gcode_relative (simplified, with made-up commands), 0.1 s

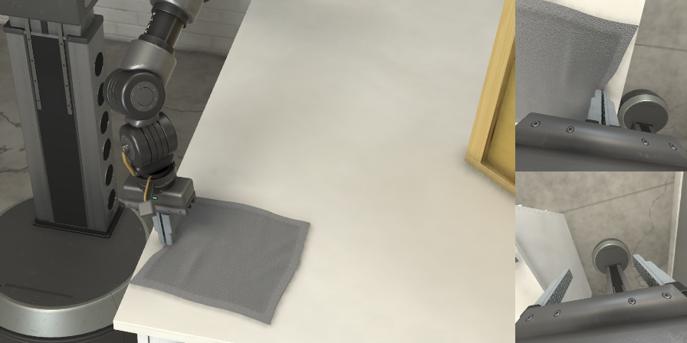R 454 44 1192, 0 0 -100, 0 -100 0, 110. L 561 482 936, 2 12 -99, -10 -99 -12, 3. Camera 1581 808 1986, -75 -13 -64, -20 98 4

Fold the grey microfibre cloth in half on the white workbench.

T2 G91 G1 X-0.3 Y2.7 Z8.9 A-1.6 B-0.1 C0.0 S0.3
